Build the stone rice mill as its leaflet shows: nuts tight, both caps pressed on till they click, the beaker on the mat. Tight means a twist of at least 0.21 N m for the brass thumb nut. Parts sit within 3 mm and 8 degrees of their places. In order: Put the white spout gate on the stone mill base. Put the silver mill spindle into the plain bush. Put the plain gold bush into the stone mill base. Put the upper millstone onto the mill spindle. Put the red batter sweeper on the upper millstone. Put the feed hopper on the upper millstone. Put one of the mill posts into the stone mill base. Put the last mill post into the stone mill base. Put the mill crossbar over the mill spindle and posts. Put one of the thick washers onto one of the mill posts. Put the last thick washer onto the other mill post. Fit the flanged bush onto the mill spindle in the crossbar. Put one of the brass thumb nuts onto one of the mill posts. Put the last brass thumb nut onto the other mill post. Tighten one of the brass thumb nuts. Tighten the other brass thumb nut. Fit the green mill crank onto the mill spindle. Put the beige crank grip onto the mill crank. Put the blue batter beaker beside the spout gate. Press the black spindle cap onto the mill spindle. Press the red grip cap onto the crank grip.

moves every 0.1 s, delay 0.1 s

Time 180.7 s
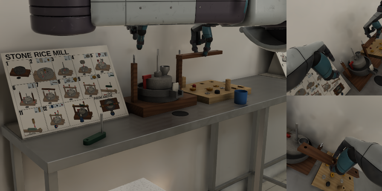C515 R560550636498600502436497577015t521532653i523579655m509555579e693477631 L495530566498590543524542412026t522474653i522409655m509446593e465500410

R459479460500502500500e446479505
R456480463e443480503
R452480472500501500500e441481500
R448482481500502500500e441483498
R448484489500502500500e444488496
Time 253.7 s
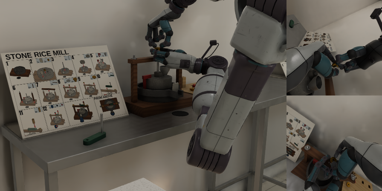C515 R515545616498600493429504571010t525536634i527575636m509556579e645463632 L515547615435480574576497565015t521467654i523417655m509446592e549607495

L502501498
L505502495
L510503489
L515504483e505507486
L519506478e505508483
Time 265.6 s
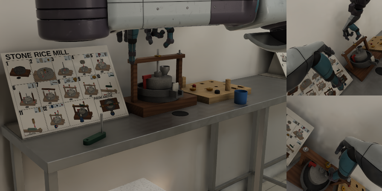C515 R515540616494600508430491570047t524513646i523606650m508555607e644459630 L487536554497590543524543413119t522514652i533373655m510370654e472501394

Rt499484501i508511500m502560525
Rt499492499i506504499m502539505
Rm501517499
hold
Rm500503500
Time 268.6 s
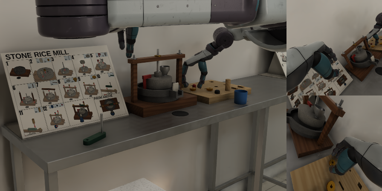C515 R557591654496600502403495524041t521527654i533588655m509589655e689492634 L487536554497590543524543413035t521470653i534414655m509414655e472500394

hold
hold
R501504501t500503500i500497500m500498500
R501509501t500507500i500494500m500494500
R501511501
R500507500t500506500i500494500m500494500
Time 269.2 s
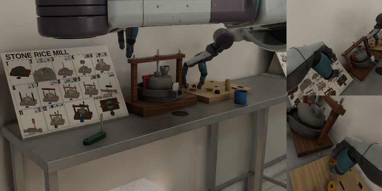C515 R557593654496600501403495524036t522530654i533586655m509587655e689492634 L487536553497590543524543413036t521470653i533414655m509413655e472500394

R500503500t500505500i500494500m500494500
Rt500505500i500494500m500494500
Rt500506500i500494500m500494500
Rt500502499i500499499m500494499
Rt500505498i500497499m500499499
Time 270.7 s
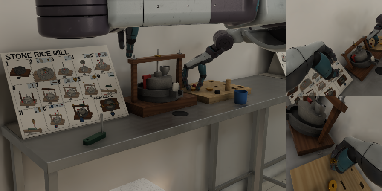C515 R558594654496600501403496524020t521537654i534577655m509577654e689493634 L487536553497590543524543413036t521470653i533414655m509413655e472500393

R500448499e509478496
R498441498500499500500e510478495
R496444497499497499500e505482496
R486441496500495500500e497480498
R478448492499493500500e486482501
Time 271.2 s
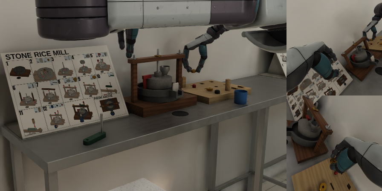C515 R557569654495600502403495522020t521537654i534577655m509577654e694483632 L487536553497590544524543413036t521470653i533414655m509413655e472500393

R466455487500493500500e474482504
R457464485500493500500e463484506
R450474482500493500500e454487507
R448483481499492500500e452490506
R446484480500490500500e451494505
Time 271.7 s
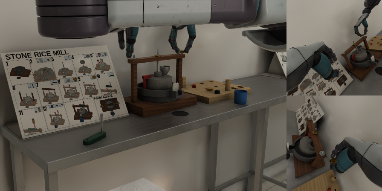C515 R540549648496600501401496511020t521537654i534577655m509577654e680475634 L487537553497590543524542413036t521470653i533414655m509413655e472500394

R447486480500489500500e448498504
R447488478500489501500e449500502
R447488476500489501500e449501500
R450494472500489501500e451503498
R451494468500489501500e452502496
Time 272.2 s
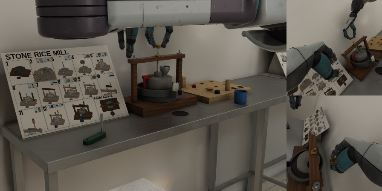C515 R514542637496600500400496493020t521537654i534577655m509577654e654473635 L487537554497590543524542413036t521470653i533414655m509413655e472500394

R458498461500489500500
R463495455500489501500
R474495450500489501500e470500494
R484495447500489501500e477495494
R491493449500490500500
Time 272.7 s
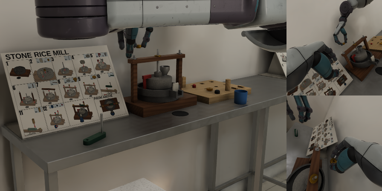C515 R494540616496600499404496473020t521537654i534577655m509577654e633475633 L486537554497590543524543413036t521470653i533414655m509413655e472500394

R494493454500492500500
R496495465500494500500
R497498474499495500500
R498504486499497500500
R499509494
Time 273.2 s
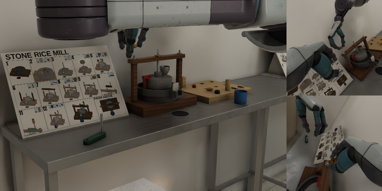C515 R491537596496600499408496461020t521537654i534577655m509577654e627472631 L487536553497590543524543413036t521470653i533414655m509413655e472501394

R500509499
R500506499 L500500500
R500503500e500500500
R500503500e501499500
Re500500500
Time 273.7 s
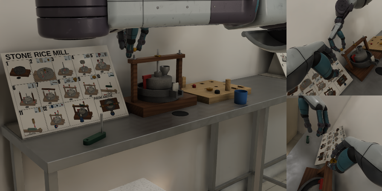C515 R490541594496600498409496460020t521537654i534577655m509577654e626474631 L487536554497590543524543413036t521470653i533414655m509413655e472501394

R500502500
hold
Rt502513496
hold
hold
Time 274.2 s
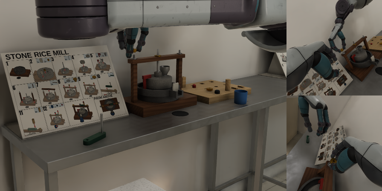C515 R490541594496600498408495460020t521537654i534577655m509577654e626474631 L486536554497590543524543413036t521470653i533414655m509413655e472500394

R500501501499500500500
R500502503497499498500
R501504504496499498500
R500504503497500498500
R500505501
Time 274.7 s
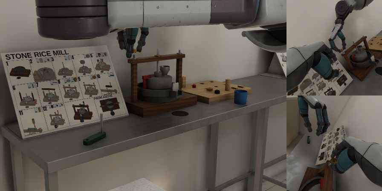C515 R490542595498600495409496459020t522537653i534577655m509577654e626477631 L486536553497590543524543413036t521470653i533414655m509413655e472500393

R500504500
R500504500
R500503500
R500504500e501499500
R500505500e501499500
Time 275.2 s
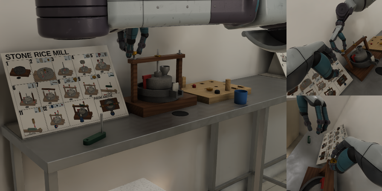C515 R490544595498600494409496460020t522537653i534577655m509577654e625478631 L486536553497590543524543413036t521470653i533414655m509413655e472500393

R500505500
R500504500
R500503500
hold
hold
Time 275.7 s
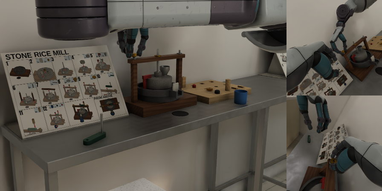C515 R490546595498600494409496460020t522537653i534577655m509576654e625479631 L487536553497590543524543413036t521470653i533414655m509413655e472501394

R500502500500512500500
R500501500500524500500e504462493
R501501499500529500500
R501501498500528500500e498448484
R500502498500528500500e494458484
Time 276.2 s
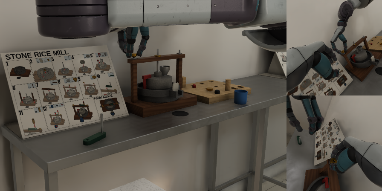C515 R491546595497600494401496488020t522537653i534577655m509576654e626467629 L487536553497590543524543413036t521470653i533414655m509413655e472500394

R500501499500529500500e495479491
R500502500500531500500e497508502
R501502501500532500500e493524506
R501502500500536500500
R500501499501540500500
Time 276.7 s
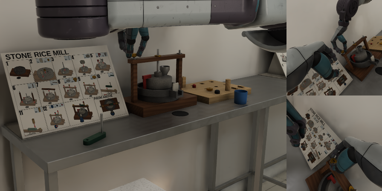C515 R491546595494600496408496539020t522537653i534577655m509576654e624462627 L487536554497590543524543413036t521470653i533414655m509413655e472500393

R499501497501543499500
R499502497501542499500e461492481
R499502498501534499500
R500501499501524499500
R501502500501514499500
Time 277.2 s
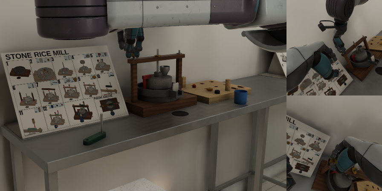C515 R491546595493600500451496587020t522537653i534577655m509576654e610460621 L486536553497590543524543413036t521470653i533414655m509413655e472500394

hold
hold
hold
R500501500t501506499i499496499m500498499e500497499
R500500501t500499500i500499500m500499500e501496499
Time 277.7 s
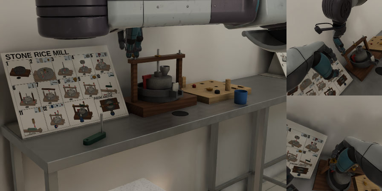C515 R491546595493600502458496591020t522537653i534577655m509576654e606460619 L487536553497590543524543413036t521470653i533414655m509413655e472500394

Ri500501500m500501500
R500500500i500501500
Rt500500499i500502500m500502500
Rt500499500m500502500
Rt500495500i500505500m500506500
Rt500492500i500509500m500510500
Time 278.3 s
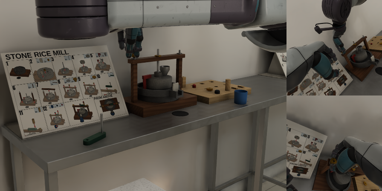C515 R491546595494600502458496591025t521534653i534580655m509579654e606459618 L486536554497590543524543413036t521470653i533414655m509413655e472500394

hold
Rt500497500
hold
R500495500
R500484500
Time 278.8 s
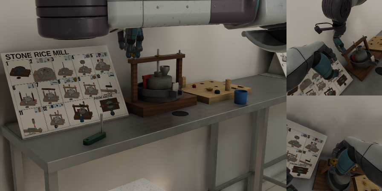C515 R491546595494600502458496591041t521527653i534589655m509588654e606459618 L486536554497590543524543413036t521470653i533414655m509413655e472500394

R503475503500499500500i499500500
R509472507500497500500e518486503
R520478514500495500500e531487509 L501500504499501500500
R532488522500493500500e544493516 L502500512496504500500
R542497529500490500500e556500521 L503500524493507501500
